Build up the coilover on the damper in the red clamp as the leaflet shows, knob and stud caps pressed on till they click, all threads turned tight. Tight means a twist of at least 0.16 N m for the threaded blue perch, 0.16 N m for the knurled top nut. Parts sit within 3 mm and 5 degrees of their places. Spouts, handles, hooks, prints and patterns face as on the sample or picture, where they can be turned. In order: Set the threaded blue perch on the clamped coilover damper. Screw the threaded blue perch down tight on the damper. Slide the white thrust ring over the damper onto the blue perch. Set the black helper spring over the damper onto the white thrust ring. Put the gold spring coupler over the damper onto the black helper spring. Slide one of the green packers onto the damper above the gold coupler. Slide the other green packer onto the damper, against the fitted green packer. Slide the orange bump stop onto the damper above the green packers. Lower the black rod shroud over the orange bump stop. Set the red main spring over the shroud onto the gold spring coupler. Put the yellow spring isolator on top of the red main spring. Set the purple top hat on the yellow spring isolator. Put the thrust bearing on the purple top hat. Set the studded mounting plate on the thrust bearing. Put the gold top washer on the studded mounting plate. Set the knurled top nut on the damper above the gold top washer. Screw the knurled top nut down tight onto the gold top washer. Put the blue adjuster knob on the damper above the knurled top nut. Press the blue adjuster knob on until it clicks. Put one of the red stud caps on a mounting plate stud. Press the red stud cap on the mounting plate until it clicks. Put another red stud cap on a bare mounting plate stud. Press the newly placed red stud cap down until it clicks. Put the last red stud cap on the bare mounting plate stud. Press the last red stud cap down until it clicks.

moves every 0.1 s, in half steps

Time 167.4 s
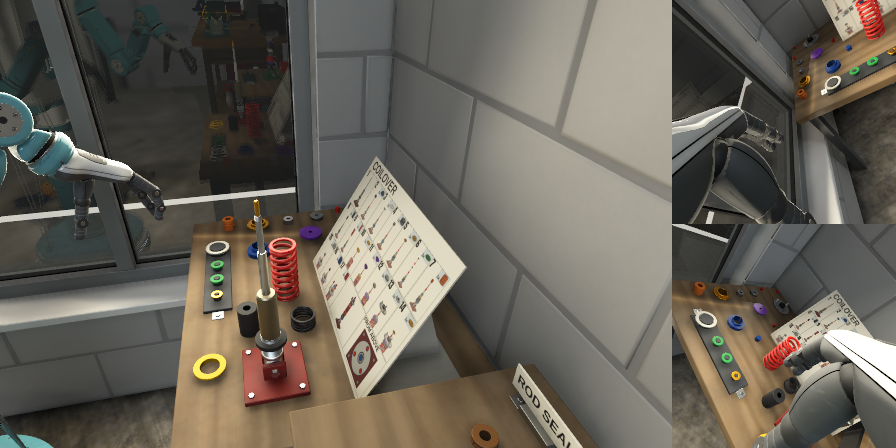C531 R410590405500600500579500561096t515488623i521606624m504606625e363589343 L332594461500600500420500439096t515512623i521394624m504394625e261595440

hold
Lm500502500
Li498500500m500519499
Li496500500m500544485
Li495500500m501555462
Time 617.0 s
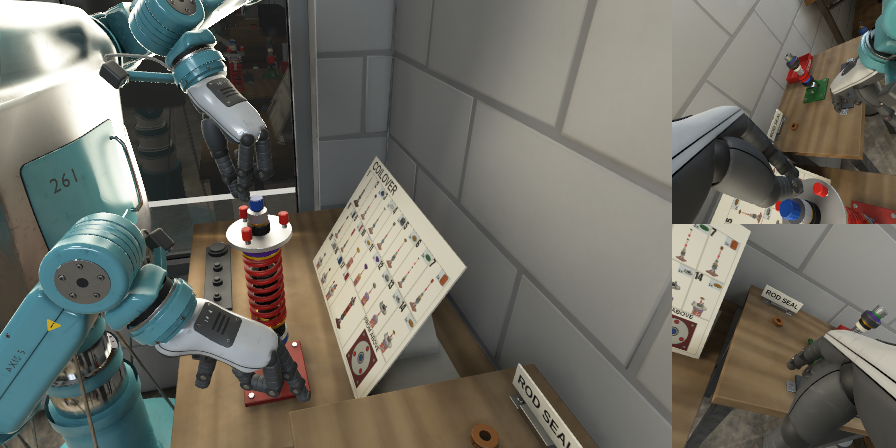C531 R476601332502599514599500484072t515488623i516605624m506544574e399601315 L469560376500600500416500554000t514462624i517448626m506456573e466501460

L502438554496516502500t500511500i497483501m500500501
L503450582494522505500t500516500i498482499e477500617
L503464598493522507500t500517500i499482499e469516632
L500470605487514512500t501518500i500483500e457530638
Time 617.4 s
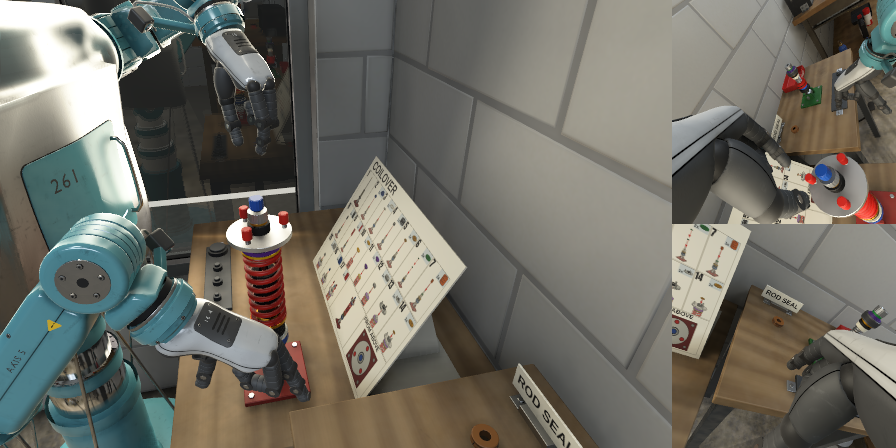C531 R476601332502599514599500485072t515488623i516605624m506544574e399602315 L470550391497600496423500564019t514477624i515430625m506456574e461501482

L498474605483506514500t501518500i500482500
L497476601482498516500t500514500i500486500
L496482589482492518500t500508500i500493500
L497488567486492516500
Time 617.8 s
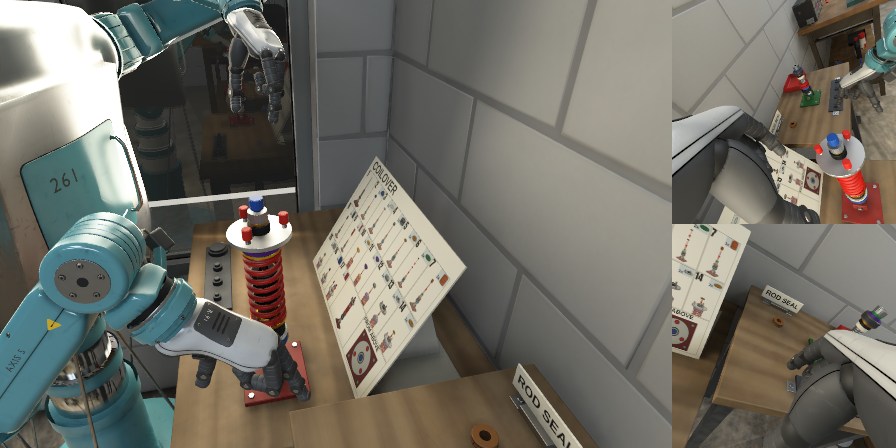C531 R476601333502599514599500485072t515488623i516605624m506544574e399601315 L469545411486597482423501564046t515495625i515411626m506456574e449510508

L497492543491494509500
L500496518496498504500
hold
L502500500
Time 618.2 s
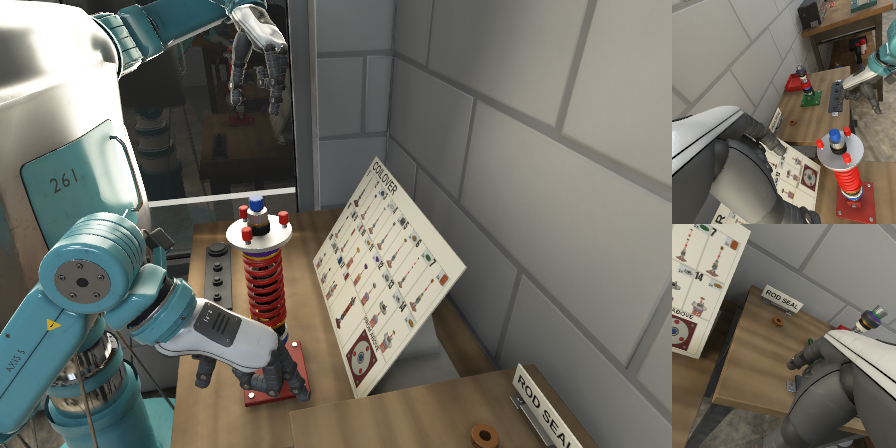C531 R476601332502599514599500484072t515488623i516605624m506544574e399601315 L468544417482596478422500562048t515496625i515411626m506456574e444513513

L500500500500500500500
hold
hold
hold
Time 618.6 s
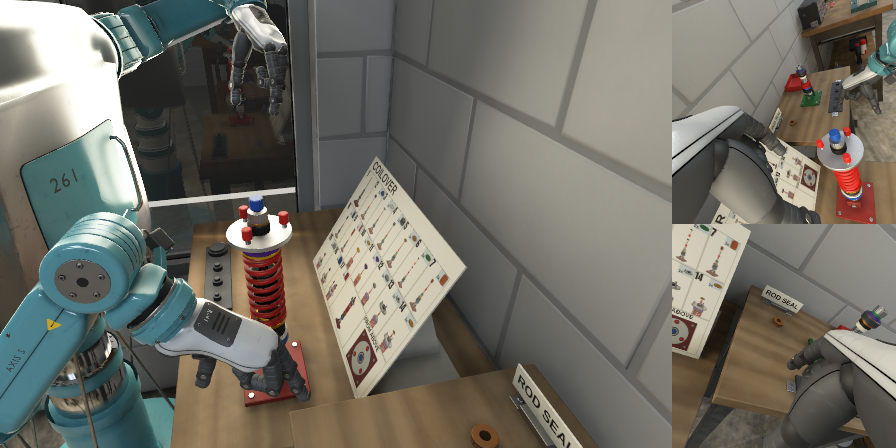C531 R476601332502599514599500484072t515488623i516605624m506544574e399601315 L468544417482596478422500562048t515496625i515411626m506456574e444513513

hold
hold
hold
hold
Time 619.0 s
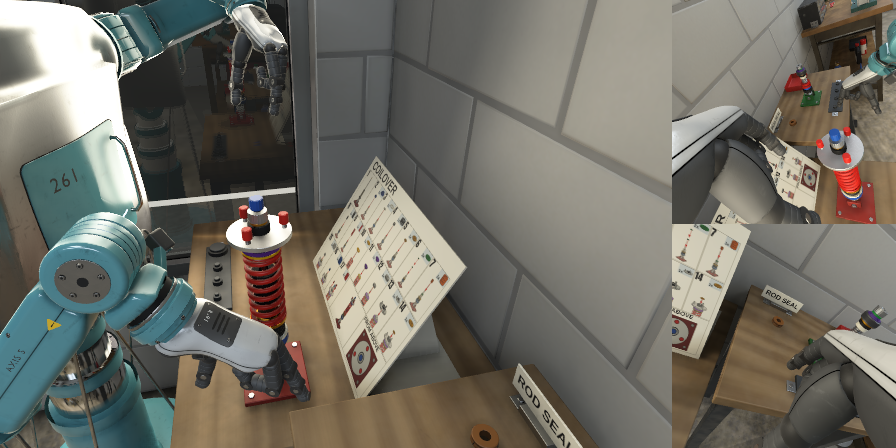C531 R476601332502599514599500484072t515488623i516605624m506544574e399601315 L468544417482596478422500562048t515496625i515411626m506456574e444513513

done
